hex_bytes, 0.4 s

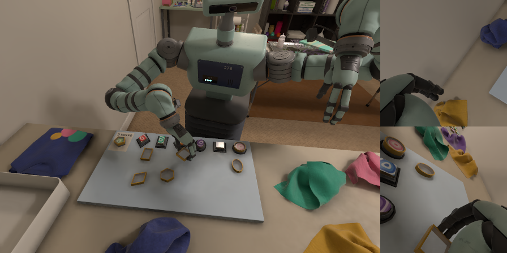R -6 500 437, -1 100 0, 75 0 -66, 37, tips 13 14 104, 18 63 105, 4 63 105. L 319 254 371, 0 100 0, 28 0 96, 81, tips 13 10 103, 18 -89 104, 3 -90 105. Base. Camera 560, 2 66 75, 100 -2 0

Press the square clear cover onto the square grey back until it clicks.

CD1A1D7FC807804271BB08008008008008008008008008007FC800801800800800000800800800800800800800800800800800800
